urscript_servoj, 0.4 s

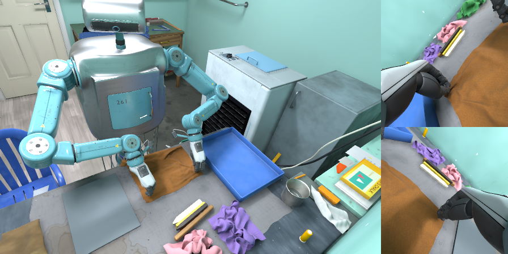R joints 75 29 -100 114 23 -79 93, 458 -65 33, 3 1 -100, 100 7 3, 0, tips 16 47 125, 23 52 126, 7 46 125. L joints 42 47 -63 124 18 -77 62, 447 175 32, 2 2 -100, -99 11 -2, 0, tips 14 -46 122, 20 -55 126, 4 -52 124. Torso joints 299. Base. Camera 945 -253 814, -62 46 -64, 53 84 9
servoj([1.3020, 0.5057, -1.7388, 1.9959, 0.4090, -1.3812, 1.6264]) # right
rq_move(255) # right
set_thumb([0.016, 0.047, 0.125]) # right
set_index([0.023, 0.052, 0.126]) # right
set_middle([0.007, 0.046, 0.125]) # right
servoj([0.7361, 0.8192, -1.0951, 2.1583, 0.3073, -1.3361, 1.0790]) # left
rq_move(255) # left
set_thumb([0.014, -0.046, 0.122]) # left
set_index([0.020, -0.055, 0.126]) # left
set_middle([0.004, -0.052, 0.124]) # left
set_torso([0.299])
set_base([0.000, 0.000, 0.0000])

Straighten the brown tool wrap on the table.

servoj([1.3700, 0.5161, -1.7243, 2.0667, 0.4806, -1.4353, 1.6327]) # right
set_thumb([0.015, 0.044, 0.125]) # right
set_index([0.021, 0.051, 0.125]) # right
set_middle([0.004, 0.050, 0.125]) # right
servoj([0.8015, 0.8366, -1.0818, 2.2195, 0.3811, -1.4070, 1.0795]) # left
set_thumb([0.016, -0.055, 0.119]) # left
set_index([0.020, -0.042, 0.122]) # left
set_middle([0.005, -0.047, 0.123]) # left
